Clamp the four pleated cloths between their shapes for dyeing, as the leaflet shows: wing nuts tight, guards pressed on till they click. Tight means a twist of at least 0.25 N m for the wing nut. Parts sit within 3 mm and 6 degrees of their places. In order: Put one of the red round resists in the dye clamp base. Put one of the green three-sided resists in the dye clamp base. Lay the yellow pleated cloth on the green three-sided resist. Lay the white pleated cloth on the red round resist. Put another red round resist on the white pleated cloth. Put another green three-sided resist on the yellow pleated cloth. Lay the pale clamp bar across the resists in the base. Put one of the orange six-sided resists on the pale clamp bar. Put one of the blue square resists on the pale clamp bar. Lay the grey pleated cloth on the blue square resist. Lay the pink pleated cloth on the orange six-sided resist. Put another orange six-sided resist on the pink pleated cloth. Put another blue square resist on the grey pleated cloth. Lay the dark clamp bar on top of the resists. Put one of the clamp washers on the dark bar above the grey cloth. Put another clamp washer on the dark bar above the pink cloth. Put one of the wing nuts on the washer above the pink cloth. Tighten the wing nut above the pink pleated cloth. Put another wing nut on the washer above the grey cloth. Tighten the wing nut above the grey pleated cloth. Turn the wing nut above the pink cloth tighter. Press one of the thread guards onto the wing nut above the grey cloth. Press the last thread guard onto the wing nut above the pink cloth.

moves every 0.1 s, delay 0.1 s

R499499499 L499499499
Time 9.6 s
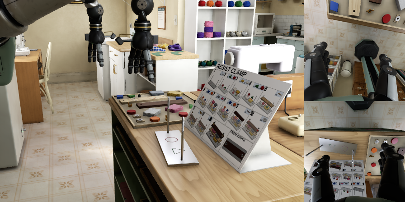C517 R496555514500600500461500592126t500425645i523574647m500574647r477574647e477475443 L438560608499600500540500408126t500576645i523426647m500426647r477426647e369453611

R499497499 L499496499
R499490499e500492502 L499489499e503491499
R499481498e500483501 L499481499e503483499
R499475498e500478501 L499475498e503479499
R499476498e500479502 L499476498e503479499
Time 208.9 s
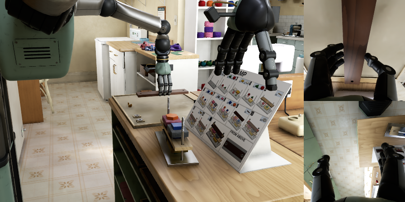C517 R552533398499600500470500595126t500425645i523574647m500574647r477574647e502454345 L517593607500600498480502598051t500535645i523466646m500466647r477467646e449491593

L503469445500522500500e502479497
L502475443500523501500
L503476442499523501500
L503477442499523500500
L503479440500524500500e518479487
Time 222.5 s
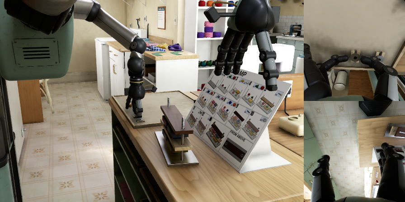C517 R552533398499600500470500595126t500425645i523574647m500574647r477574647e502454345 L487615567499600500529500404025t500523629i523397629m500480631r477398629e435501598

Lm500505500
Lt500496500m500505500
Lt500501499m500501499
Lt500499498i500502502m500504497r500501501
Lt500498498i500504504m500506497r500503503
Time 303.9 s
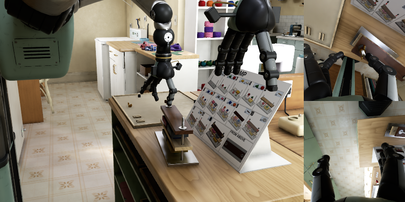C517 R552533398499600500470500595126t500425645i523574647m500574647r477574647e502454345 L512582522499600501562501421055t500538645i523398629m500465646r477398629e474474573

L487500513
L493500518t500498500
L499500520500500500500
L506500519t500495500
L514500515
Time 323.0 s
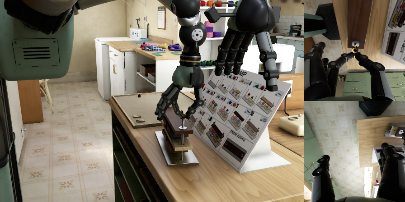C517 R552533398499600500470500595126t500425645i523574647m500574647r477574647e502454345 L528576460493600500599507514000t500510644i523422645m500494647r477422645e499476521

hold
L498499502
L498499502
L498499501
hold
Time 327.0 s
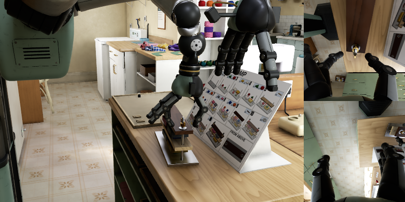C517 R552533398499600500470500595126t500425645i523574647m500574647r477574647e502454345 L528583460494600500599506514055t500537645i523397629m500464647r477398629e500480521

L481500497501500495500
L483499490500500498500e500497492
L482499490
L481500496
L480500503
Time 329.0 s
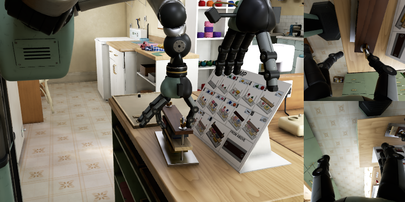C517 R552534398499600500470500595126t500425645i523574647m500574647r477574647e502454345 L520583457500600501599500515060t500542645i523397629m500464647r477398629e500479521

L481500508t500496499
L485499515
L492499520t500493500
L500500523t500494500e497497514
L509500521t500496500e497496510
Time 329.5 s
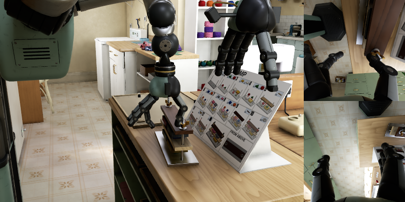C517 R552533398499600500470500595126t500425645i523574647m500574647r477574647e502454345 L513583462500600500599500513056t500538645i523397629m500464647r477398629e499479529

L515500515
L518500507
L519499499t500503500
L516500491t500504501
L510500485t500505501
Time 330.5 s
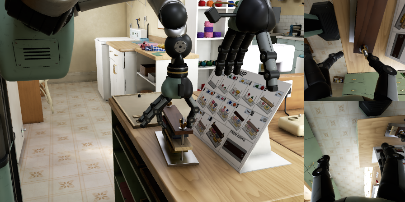C517 R552534398499600500470500595126t500425645i523574647m500574647r477574647e502454345 L521584458500600501599500514059t500541645i523397629m500464647r477398629e500480521

L480500505t500498500
L484500512t500496500
L489499518t500495500
L497499522t500494500
L506500522t500496500
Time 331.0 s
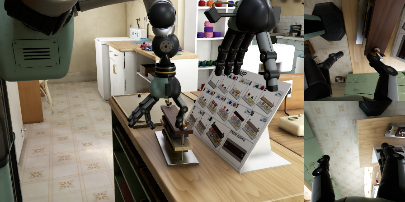C517 R552533398499600500470500595126t500425645i523574647m500574647r477574647e502454345 L513584462500600500599500513057t500539645i523397629m500464647r477398629e499479528

L513500517t500498500
L517500511
L519500502
L518500494t500503500
L513500487t500504500e503499482
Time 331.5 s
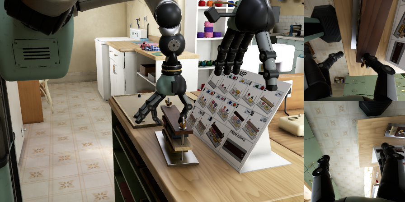C517 R552533398499600500470500595126t500425645i523574647m500574647r477574647e502454345 L520584467500600501599500514052t500533645i523397629m500464647r477398629e499480528

L507499484t500505500
L503498488t500505501
hold
hold
Lt500501500
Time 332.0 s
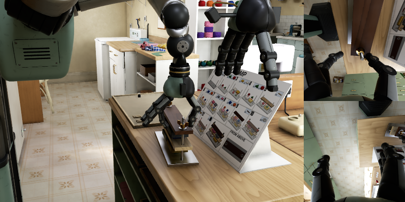C517 R552534398499600500470500595126t500425645i523574647m500574647r477574647e502454345 L524584461500600501599500514058t500539645i523397629m500464647r477398629e500479523

hold
L498500499500499500500t500499500
L495500491500490500500
L491500482500481500500t500498499
L486500481500478500500
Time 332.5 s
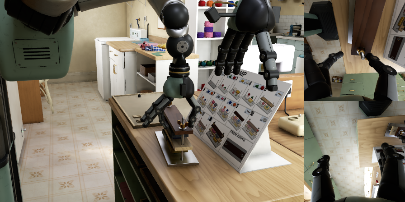C517 R552533398499600500470500595126t500425645i523574647m500574647r477574647e502454345 L523584459500600501597500524058t500540645i523397629m500464647r477398629e500481521

L483500486500477500500t500497499
L484499495500476499500
L485499502500476500500t500495500e500500504
L491500509500476500500t500494500e499494506
L498500516500476500500e498496511
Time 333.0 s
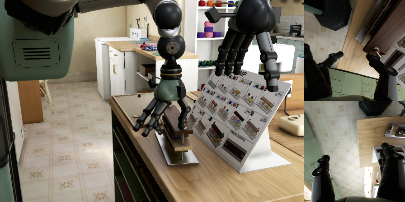C517 R552533398499600500470500595126t500425645i523574647m500574647r477574647e502453345 L516584455500600501575499566055t500537645i523397629m500464647r477398629e501482521

L506500517500476500500t500498500
L514500515500476500500
L521500509500476500500t500502500e501504500
L524500502500476500500t500504500e501497490
L525500495500476500500t500505500e501497485
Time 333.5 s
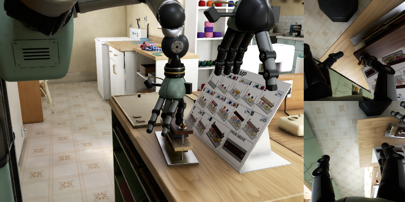C517 R552533398499600500470500595126t500425645i523574647m500574647r477574647e502454345 L524584460500600501539499592052t500533644i523397629m500464647r477398629e500482523

L523499488499476500500t500505500
L518499483499476499500t500504500
L511499482500477499500
L502499483500477500500
L495499485500477500500t500498501e500501485
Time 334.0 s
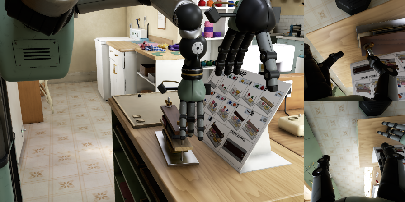C517 R552534398499600500470500595126t500425645i523574647m500574647r477574647e502454345 L533584453500600501500499600060t500541645i523397629m500464647r477398629e501486513

L490500491500477499500e500497492
L486500498500477500500t500495500e500499502
L484500508499476500500t500497500e500500511
L487501517500476500500t500499500e499496516
L496499522500476500500e499497519
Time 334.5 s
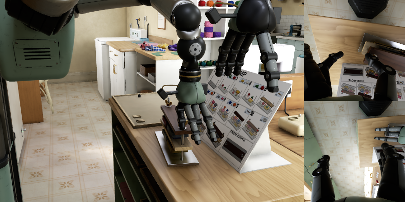C517 R552534397499600500470500595126t500425645i523574647m500574647r477574647e502454345 L529584451500600500458500591054t500536645i523397629m500464647r477398629e501484515

L503500525500476500500t500502500
L510500524500476500500t500503500e499501517
L514500522500478500500t500504500e499496508
L511500515500487500500t500504500e499495503
L502499506500496499500t500503500
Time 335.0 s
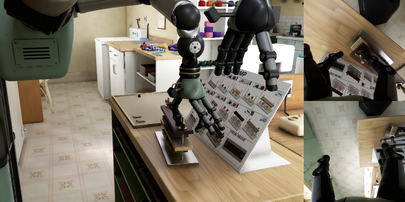C517 R552533398499600500470500595126t500425645i523574647m500574647r477574647e502454345 L532584462499600500424499565056t500537645i523397629m500464647r477398629e501483522

L489498504
L481497504
L484497504t500499500
hold
hold
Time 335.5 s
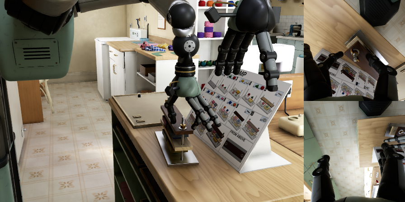C517 R552533398499600500470500595126t500425645i523574647m500574647r477574647e502454345 L528584464500600501423500564057t500539645i523397629m500464647r477398629e500482526

hold
hold
hold
Lt500497500m500503500
L498500500500500501500t500493500m500507500
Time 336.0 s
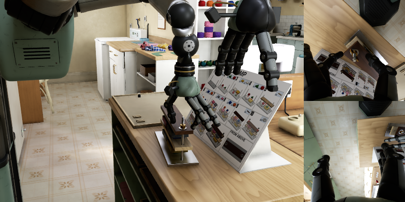C517 R552534398499600500470500595126t500425645i523574647m500574647r477574647e502454345 L528584464500600501424500564056t500538645i523397629m500464647r477398629e500482526

Lt500490500m500510500
L499499500500502500500t500488500m500512500
L499499501500513500500t500488500m500512500
L498499501500526500500t500488500m500511500
L498499501499539500500t500496499i500501501m500506499r500501501e498487495
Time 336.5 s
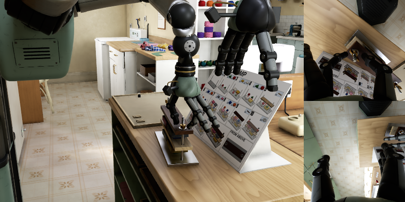C517 R552533398499600500470500595126t500425645i523574647m500574647r477574647e502454345 L528584464499600501438499578027t500524645i523397629m500479647r477398629e500481525

L499499500499547500500t500488496i500505504m500517494r500503503
L499499500500551500500t500498500i500499500m500502500r500499500
L499499500500552500500t500494499i500500501m500508498r500500501
L498499501500552500500t500488495i500503503m500518492r500504504e497484491
L498499501499552500500t500479491i500506505m500529484r500507506
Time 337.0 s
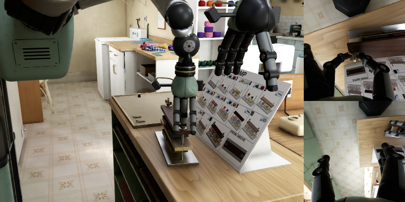C517 R552533398499600500470500595126t500425645i523574647m500574647r477574647e502454345 L528584463499600501526500597013t500518644i523398630m500487645r477399630e498473521

L499499501500551500500t500484493i500507506m500524488r500506505
L500499501500551499500t500487496i500507506m500518492r500506505e496486488
L500499501500552499500t500494498i500506505m500511496r500506505e497490491
L500500501500551500500t500500501i500507505m500502500r500507505
L500500501500551500500t500503501m500498501e500500498
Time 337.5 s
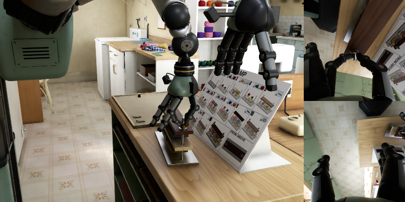C517 R552533398499600500470500595126t500425645i523574647m500574647r477574647e502454345 L527584464499600501597501525005t500513643i523410640m500491644r477409639e496466516

L500500500500552500500t500504501i500499499m500497501r500501500e501503500
L499500500500552500500i500494496m500497501r500497498e501503500
L498501500500550500500t500504501i500491493m500495502r500495496e501502499
L498501500500543500500t500502501i500490493m500498501r500495496e501503500
L498500500500531500500t500499500i500493495m500503500r500495496
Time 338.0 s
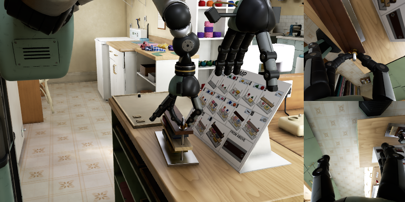C517 R552534398499600500470500595126t500425645i523574647m500574647r477574647e502454345 L528583464499600501582501443015t500518644i523407637m500486646r477408638e497467517

L498500501500505500500t500495498i500497498m500508497r500497498
L498499501500480500500t500494498i500502501m500510496r500499499
L499496500500460500500i500505504m500508497r500503502
L499492500500449499500t500495499i500505504r500504503
L499490501500444499500t500497500i500506504m500504499r500505503e503511509
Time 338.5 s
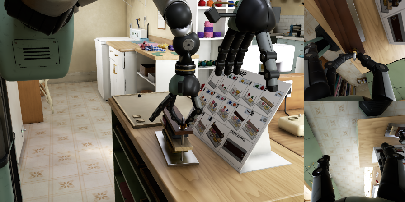C517 R552533398499600500470500595126t500425645i523574647m500574647r477574647e502454345 L528582463499600500599501487006t500514643i523408638m500490644r477408638e498471521

L499490501500443500500t500504502i500494495m500493502r500492494e502509508
L499492501500443500500t500505502m500492503
L499495501500454500500t500505502i500488491m500491503e502508503
L499498501500477500500t500503501i500492494m500497501r500494495
Li500494495r500496496
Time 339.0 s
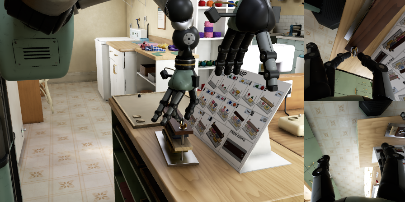C517 R552533398499600500470500595126t500425645i523574647m500574647r477574647e502454345 L528579464499600500576500565018t500518645i523403634m500482647r477401632e498474524

Li500496496
L498499501500500500500i500496496r500498498
L498499501500496500500m500501500
L499498501500491499500i500498498r500498498
L499498500500476499500r500496496
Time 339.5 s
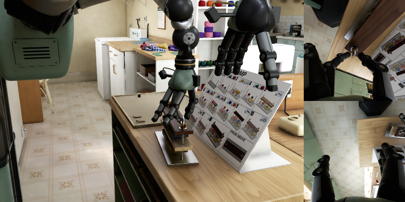C517 R552533398499600500470500595126t500425645i523574647m500574647r477574647e502454345 L528579464500600500571500570017t500518645i523403634m500483647r477401632e498474525

L498497501500457500500
L498497501500446500500r500497498e502511504
L499498501500443500500e501503499
L499499500500443500500r500496496e501503498
L498500500500444500500r500498498e500500499
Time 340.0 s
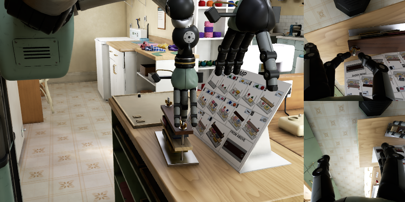C517 R552533398499600500470500595126t500425645i523574647m500574647r477574647e502453345 L528578464500600501485499599017t500518645i523404635m500484647r477399631e499478526

L498500501499442500500e500499499
L499499501500443500500e500499499
L499499501500449500500
L498499501500459500500
L498499501500475500500
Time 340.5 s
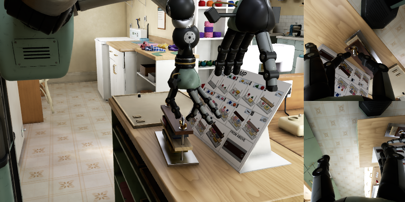C517 R552534398499600500470500595126t500425645i523574647m500574647r477574647e502454345 L528578464500600501410499543017t500518645i523404635m500484647r477398629e499480526

L499500501500490500500
L499499500
hold
hold
hold
L498504501499497499500
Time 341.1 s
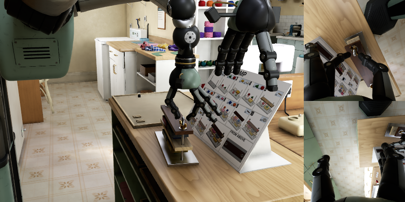C517 R552533398499600500470500595126t500425645i523574647m500574647r477574647e502454345 L528578464499600501406499535017t500518645i523404635m500484647r477398629e500481527

L498510501499493499500e501505500
L498512501e501506499
L499511501500500500500
L499508501500511500500
L499503501500524500500
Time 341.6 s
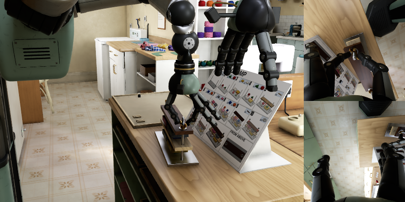C517 R552533398499600500470500595126t500425645i523574647m500574647r477574647e502454345 L528584464500600500407500536017t500518645i523404635m500484647r477398629e500484526

L498500501500536499500
L498500500500543499500e499488494
L499499501500538500500t500499500
L499499501500531500500m500502499
L499500501500522500500t500497499
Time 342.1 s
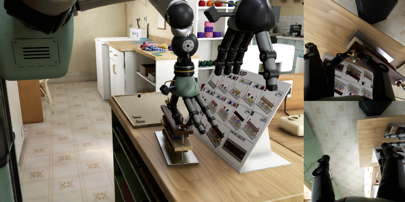C517 R552533398499600500470500595126t500425645i523574647m500574647r477574647e502454345 L528584464500600500443500582021t500520646i523404635m500482647r477398629e499479525

L499500501500514500500m500503499
L499499501500507500500m500504499
Lt500496499
Lm500505498
hold
L499500500500504500500m500506498
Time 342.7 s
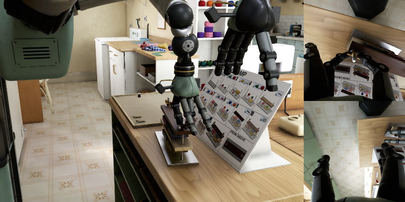C517 R552533398499600500470500595126t500425645i523574647m500574647r477574647e502454345 L528584464500600500456500590021t500519645i523404635m500481647r477398629e499478524

L499499500500508500500t500495498
L499499501500510500500m500507498
L499499501500508500500
hold
Lt500494499m500508498
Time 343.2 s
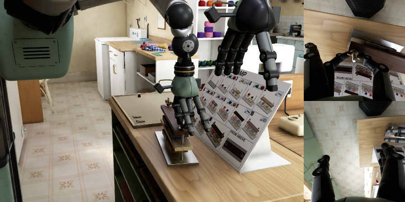C517 R552533398499600500470500595126t500425645i523574647m500574647r477574647e502454345 L528584464500600500463500593021t500519645i523404635m500481647r477398629e499478524

Lt500494498
L499499500500504499500m500509497
L499499500500507500500t500493498
L499499501500510500500m500510497
L499499501500509500500
Lt500492498m500510497
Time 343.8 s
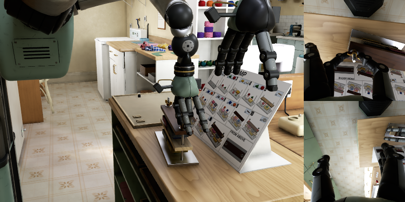C517 R552533398499600500470500595126t500425645i523574647m500574647r477574647e502454345 L528584464500600500470500595020t500519645i523404635m500482647r477398629e499477524

Lm500511497
Lt500492497
Lm500512496
L499500500500507500500t500492497e499495498
L499500500500510500500
L499499500500509500500t500491497m500513496
hold
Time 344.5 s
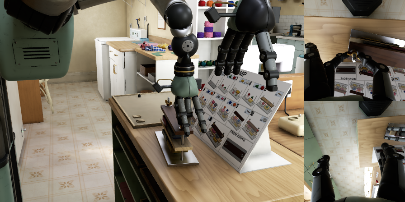C517 R552533398499600500470500595126t500425645i523574647m500574647r477574647e502454345 L528584464500600500476500597020t500519645i523404635m500482647r477398629e499476523

hold
L499499501500506500500m500514495
L499499500500510500500t500490496
L499499500500513500500
L499499500500514500500
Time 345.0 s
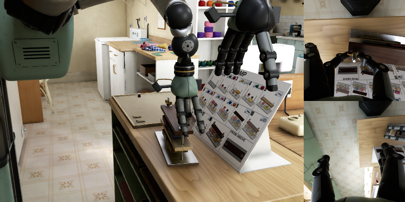C517 R552533398499600500470500595126t500425645i523574647m500574647r477574647e502454345 L528584464500600500484500599020t500519645i523404635m500482647r477398629e499475523

L499499500500515500500m500515494
L499499500500515500500t500489496
L499499500500515500500
L499499500500515500500m500515494
L499499500500515500500t500488496m500516494
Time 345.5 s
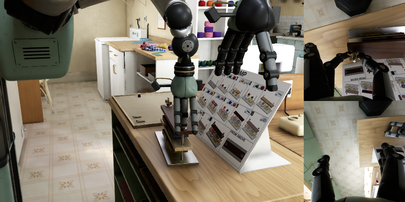C517 R552533398499600500470500595126t500425645i523574647m500574647r477574647e502454345 L528584464500600500505500600020t500519645i523404635m500482647r477398629e499474522

L499499500500515500500
L499499500500515500500
L499499500500515500500
L499499500500515500500t500487496m500517494e499494495
L499499500500515500500
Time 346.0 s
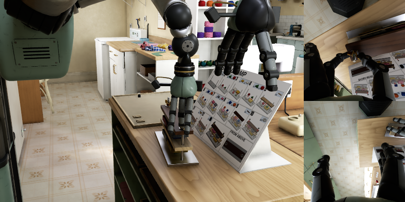C517 R552533398499600500470500595126t500425645i523574647m500574647r477574647e502454345 L528584464500600500526500597019t500519645i523404635m500482647r477398629e498472520

L499499500500515499500t500487495
L499499500500515499500m500518493
L499499500500515500500t500487495
L499499500500515500500m500519493
L499499500500516500500
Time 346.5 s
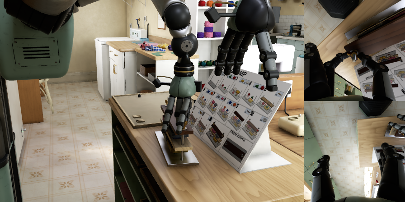C517 R552533398499600500470500595126t500425645i523574647m500574647r477574647e502453345 L528584464500600500545500589020t500519645i523404635m500482647r477398629e498470520

L499499500500516500500t500486495
L499499500500515500500m500520492
L499499499500515500500
L498499499500516500500e498494493
L498499499500516500500t500486494
